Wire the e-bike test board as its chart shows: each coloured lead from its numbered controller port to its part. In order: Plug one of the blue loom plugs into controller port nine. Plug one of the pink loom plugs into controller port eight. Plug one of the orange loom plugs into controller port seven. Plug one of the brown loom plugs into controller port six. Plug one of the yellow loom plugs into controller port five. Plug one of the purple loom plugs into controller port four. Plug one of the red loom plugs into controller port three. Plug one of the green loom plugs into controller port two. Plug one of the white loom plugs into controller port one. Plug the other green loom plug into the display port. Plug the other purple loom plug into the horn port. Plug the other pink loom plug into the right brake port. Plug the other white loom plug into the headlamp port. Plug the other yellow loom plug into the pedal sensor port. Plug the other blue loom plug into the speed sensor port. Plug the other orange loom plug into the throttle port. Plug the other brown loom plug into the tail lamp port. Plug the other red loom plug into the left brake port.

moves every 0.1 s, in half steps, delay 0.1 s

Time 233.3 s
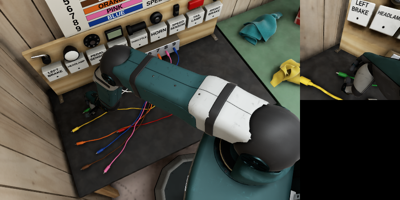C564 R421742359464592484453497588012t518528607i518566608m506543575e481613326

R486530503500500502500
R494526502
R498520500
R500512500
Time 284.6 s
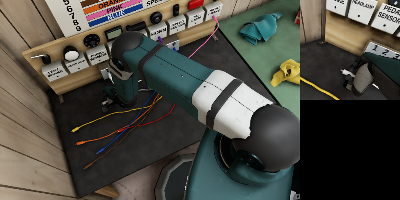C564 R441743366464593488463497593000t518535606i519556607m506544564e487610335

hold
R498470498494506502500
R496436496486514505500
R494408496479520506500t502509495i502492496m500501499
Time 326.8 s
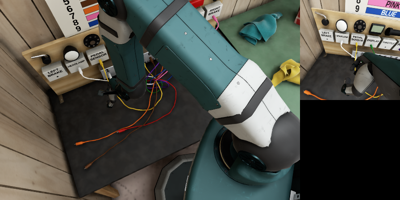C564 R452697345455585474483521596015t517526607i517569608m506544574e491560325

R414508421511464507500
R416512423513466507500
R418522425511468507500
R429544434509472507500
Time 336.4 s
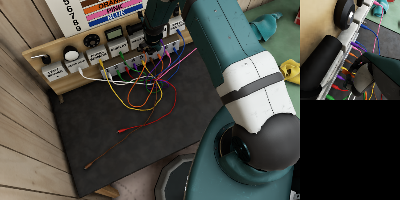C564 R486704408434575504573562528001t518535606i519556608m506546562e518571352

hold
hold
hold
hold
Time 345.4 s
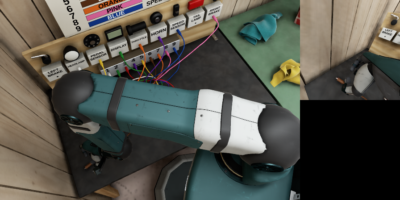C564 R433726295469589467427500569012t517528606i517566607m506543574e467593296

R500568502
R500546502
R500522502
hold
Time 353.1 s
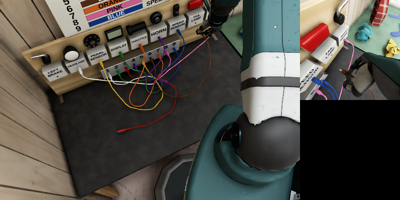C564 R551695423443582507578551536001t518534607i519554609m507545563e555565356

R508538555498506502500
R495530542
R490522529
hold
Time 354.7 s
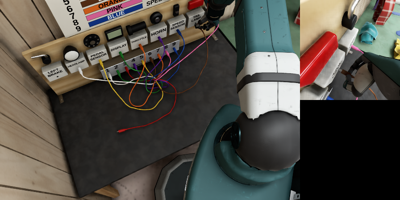C564 R552703440443581510579552532001t518534607i519554609m507545562e556583361

R498508502
R500510500
R500510502
R500506504t500509495i503487491m500500501
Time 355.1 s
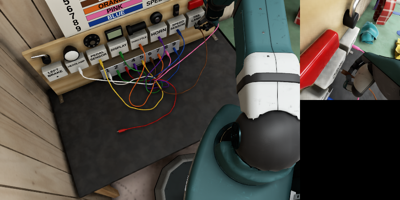C564 R552705440443581510579552533001t517534607i519554609m507545562e556584362

R498500506t501512493i503485489
R498496506502498500500t502514492i504484488
R497494508t502515491i504482487
R497494508t503517490i504481485
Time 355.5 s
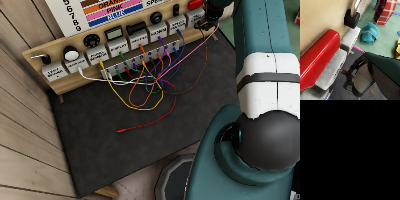C564 R551705441443581510579551533001t517534607i519554609m507545563e555585362

R498496506t503518489i505480484
hold
hold
hold
R498498506
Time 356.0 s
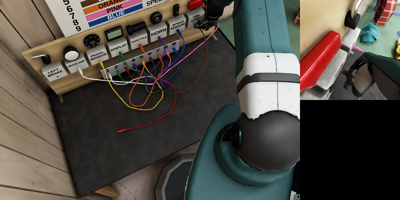C564 R551705441443581510579551533001t516534607i519554609m507545563e555585362

R495498510500498500500
R493496511
R493496513
R493496517
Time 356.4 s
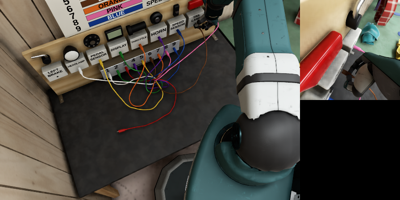C564 R551705442443581509579552534001t516534606i519554609m507545563e555585362

R490498519502498500500
R490498519
R493498515
hold
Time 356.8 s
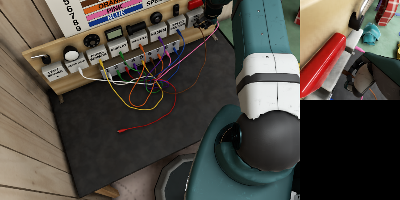C564 R550705443443581509579551534000t515535606i519554609m507545563e555586362

hold
hold
hold
R497498508
R498498504
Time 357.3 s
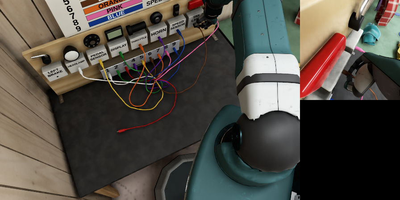C564 R550705443443581509579551534000t515535606i519555609m507545563e555586362

hold
Rt503513493i503484489
Rt501505498i501494497
R498498506t500499500i500501500
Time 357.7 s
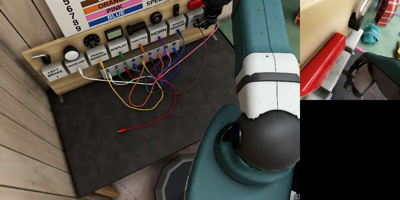C564 R550705443443581510579551534000t516534606i519554609m507545563e555586362

Rt499497500i499503500
Rt500494500i500505500
Rt500490501i499512499m500499505
Rt501492501m500498507
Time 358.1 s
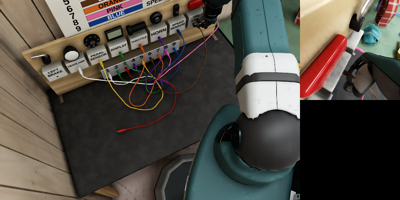C564 R550704444443581510579551535005t515531606i518558609m507545563e555586362

Rt502499500i499506499m500499508
R502496498500500500500m500499507
R515484489500502500500
R528466478500506500500
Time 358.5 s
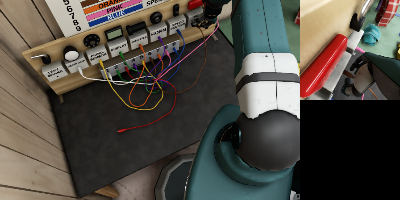C564 R550704443443581510579551535014t517526607i517567608m507544571e555586362

R536450455500506500500m500500501
R531444434500504500500
R501454418504496498500
R467472411506486496500
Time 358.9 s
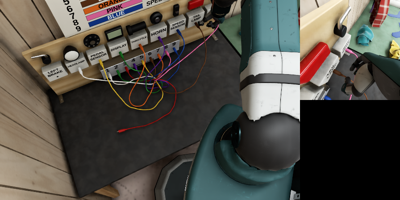C564 R556695435443581512580551532013t517527607i517567608m507543574e558572358

R441488411508478495500
R428498416510474495500
R424504418510472495500
R422504418510472495500
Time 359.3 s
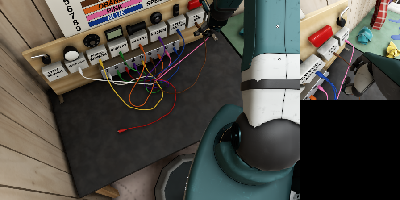C564 R547692417444583510576546546012t517527607i517567608m507543574e553559353

R420506419510470495500
R418506419510470495500
R418508419510468495500
R418508419512468495500
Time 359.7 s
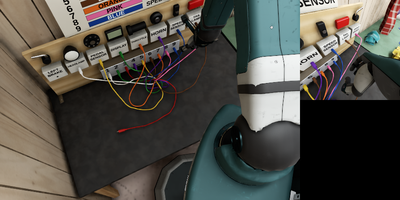C564 R531693400446584505566538565012t517527607i517567608m507543574e544555350

R418508419512466497500
R418508417512466497500
R420508419512464497500
R422508420512464497500
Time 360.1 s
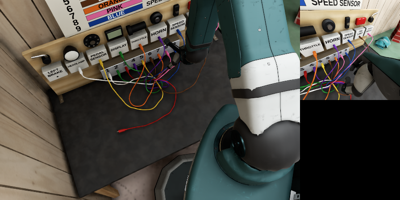C564 R516694383448586500549530582012t517527607i517567608m507543574e533555349

R424508422510464499500
R426506424510464499500
R426506426512464499500
R428506426512464501500
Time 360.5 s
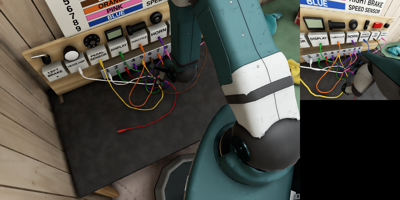C564 R501696367451587494527521594012t517527607i517567608m507543574e520557346

R430508426512464501500
R432508428512464501500
R432506428512464501500
R433506430510464501500
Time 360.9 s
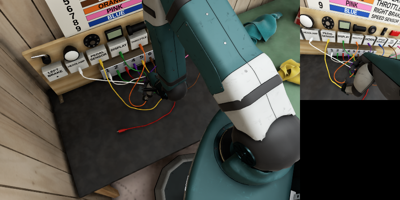C564 R487697353454588490502512599012t517527607i517567608m507543574e506562341

R433514428510464501500
R433526430512464503500
R441546439510468503500
R452566452508474503500
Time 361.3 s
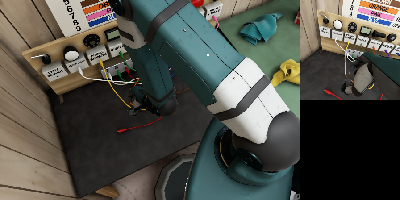C564 R474700338457589486476504597012t517527607i517567608m507543574e492568333

R467582467504484502500
R479590482502492502500
R491592493
R496592500
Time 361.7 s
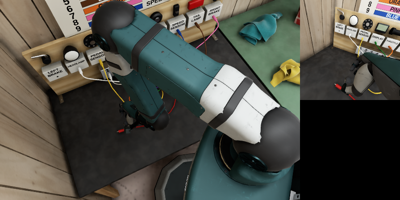C564 R467716331458589484463500593012t517527607i517567608m507543574e483586329

R498590502500500500500
R498586502
R500568502
R500546502
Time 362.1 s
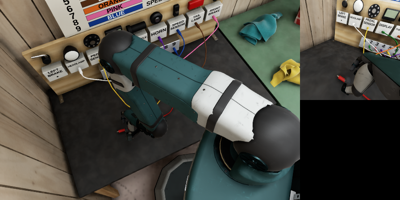C564 R465735331458589483463500593012t517527607i517567608m507543574e482605329

R500522502
hold
hold
hold
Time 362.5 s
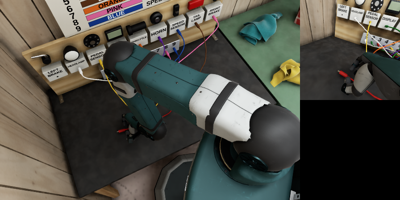C564 R465742331458589483463500593012t517527607i517567608m507543574e483611329

R488518505500498500500
R475534506500496500500
R480538504
R492530503
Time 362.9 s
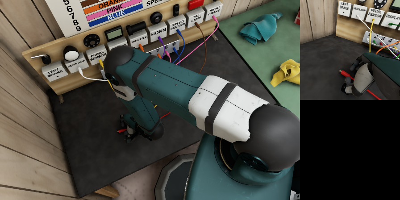C564 R462746332458589483461500592012t517527607i517567608m507543574e483614328

R500518502
R502506502500500500500
hold
Rt499505500i500495500
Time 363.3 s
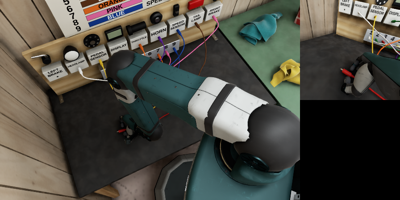C564 R462749332458589483461500592012t518527606i517566608m507543574e483618327

hold
hold
Ri501495500
Ri501495500
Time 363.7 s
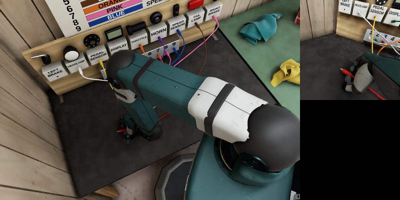C564 R462749333458589483461500592006t518531606i518562608m507543574e483617327

Rt500502500
Rt499503500i500495500
Rt500501500i499500500
Rt500506497i501494497m500500499
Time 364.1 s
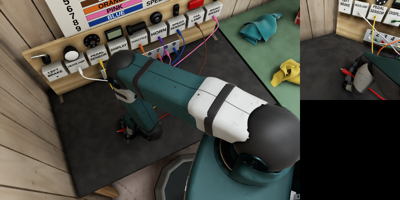C564 R462749333458589483461500592002t518533606i518557608m507543574e483617327

Rt501513493i503488492m500500497
R500502498t502518490i504483489
R500498498m500500497
R500494498t502516492i503484491m500500497
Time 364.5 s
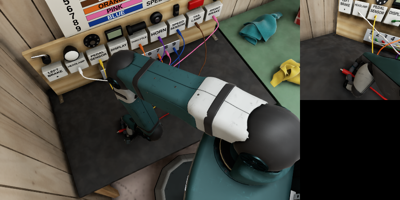C564 R462749332458589483461500592000t518535605i519556607m507543571e483618327

R500486500t501512494i502488493m500500497
R500480500t501508497i502491496m500500497
R500472502t501507496i500492495m500500497
R500468500i499492495m500500497
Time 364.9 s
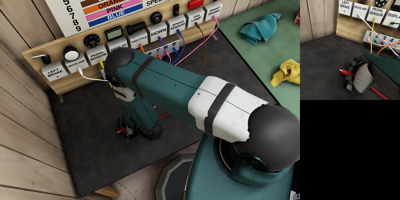C564 R462746332458589483461500592000t517535606i521556608m507543567e483615327

R500478500t502508496m500500497
R498492500
hold
Rm500501499
R500494500
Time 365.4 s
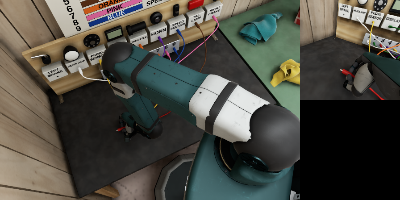C564 R462742332458589483461500592000t518535606i519556608m507543564e482611328

R492470503494504502500
R481442509488510503500
R473418514484516505500t502509496i502491495m500501499
R471404516482518505500t502508496i502492495
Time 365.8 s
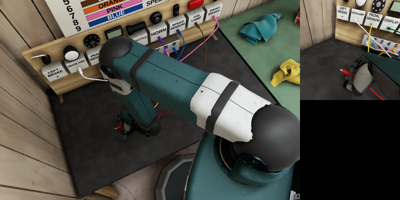C564 R460736333457588481465503593000t518535606i519556608m507544563e481604328

R467398517478520504500t502509496i502491495
R463402517476522504500
R458412519476526504500t501511494i501489493
R456428519475526506500t501509496i500491495
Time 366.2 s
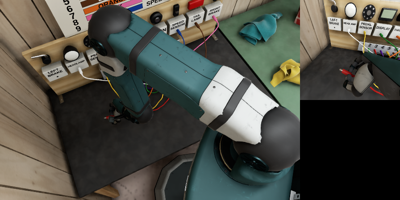C564 R453716337450583475479516596001t518535606i520556608m507545563e482581327

R456442521474528504500t501508496i499492495
R456452521474528504500t502509495i499491494
R456462521476528504500t502509496i502491495
R456470521476528504500t502511495i502490494
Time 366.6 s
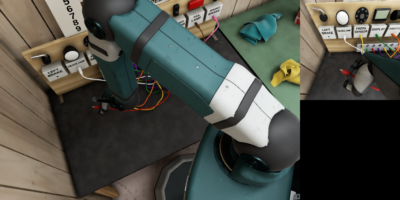C564 R444703341442576471497534594001t517535606i519556608m507545563e485567323

R456474521476530502500t503513493i503488492
R454480520476530502500t503515492i503486491
R454484520478530502500t503516491i504485490
R456486521478530502500t503518489i504483488
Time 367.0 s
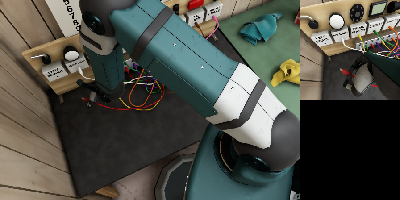C564 R435697344435570471513548587001t518535606i519556608m507545563e486563321

R456486521478530500500
R456488521480532500500t503519489i504482488
R456490521480532500500
R456492521480532498500
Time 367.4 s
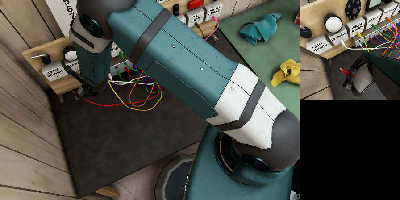C564 R424694349428565477533562571000t518535606i519556608m507545563e485563319

R454494518480532498500
R454500518482532499500
R454506518482532499500
R454512520482534497500
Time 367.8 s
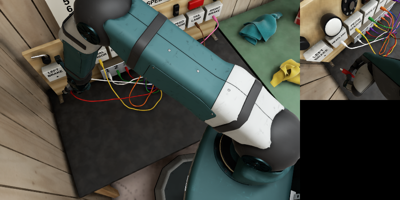C564 R415693353424563485548571552000t518535606i519556608m507545563e483566319

R452520526484534497500
R451526532486532497500
R455532539490524497500
R464534543494516498500
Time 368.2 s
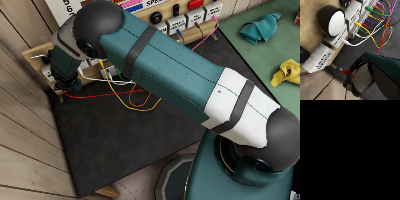C564 R405697359423563496560574530000t518535606i519556608m507545563e479576319

R477528538
R486520529t503517490i504483488
R495510516t502515492i503485490
R500504506t502511495i503488493m500500499
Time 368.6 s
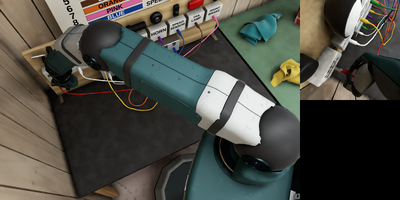C564 R399703367424564500563574524000t518535606i519556608m507545563e478589322

Rt501508497i502491495
hold
hold
hold
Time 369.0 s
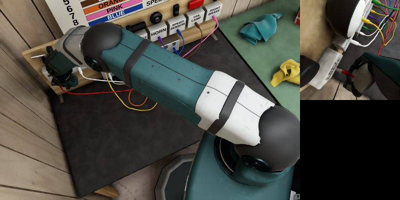C564 R399703367423564500562574524001t518535606i519556608m507545562e478590322

hold
R498500502500502500500
R498500506498504500500
R497502510498506500500
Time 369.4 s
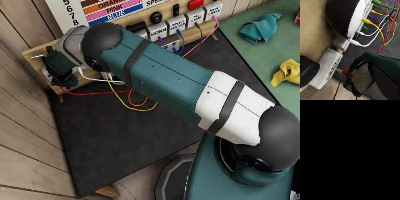C564 R399703367423564500562574524001t518534607i520556608m507545562e478590322

R497502512500506502500
R497502510500504502500
R497500510500502500500t502509495m500500501
R496504506
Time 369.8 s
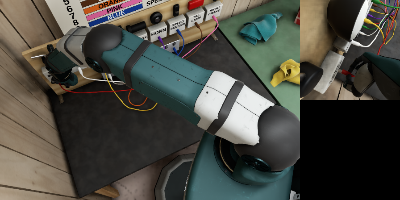C564 R398704370423564503563575521001t518534607i520556608m507545562e478592323

R496508502
R496510500
R498508500
R498504502500498498500t503512495i501489493
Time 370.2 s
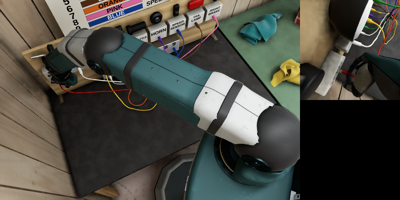C564 R397705370423564503563575521001t518534606i520556608m507545562e478594323

R498500506500494498500t503514494i501487492
R497496508500492496500t504515492i502486490
R497492508500490494500t504517491i503484489
R497494508t504519489i503482487
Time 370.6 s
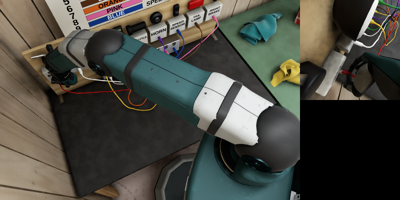C564 R397705371424565500563574523000t517535606i520556608m507545562e478596323

hold
hold
hold
R495500508
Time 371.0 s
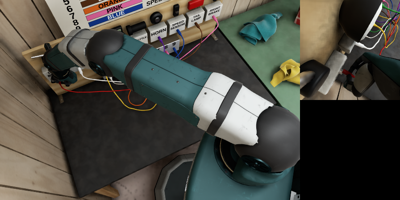C564 R397704371425566498564573525000t517535606i519555608m507545562e478596324

R493500509
R493500511
R493498515
R491498517500502500500
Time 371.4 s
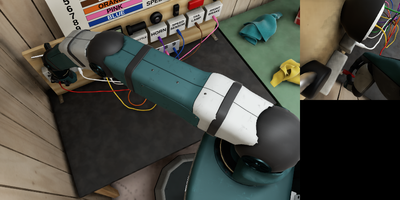C564 R397705372425566498564573525000t517535606i519555608m507545562e478597324

R488498519
hold
Rt504519489
hold
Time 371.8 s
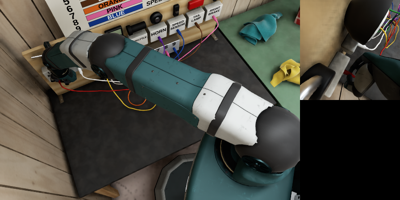C564 R397705373425567498564572525000t516535606i519556608m507545562e478599324

hold
R496498506
R498498502
hold
Rt504514492i503486491
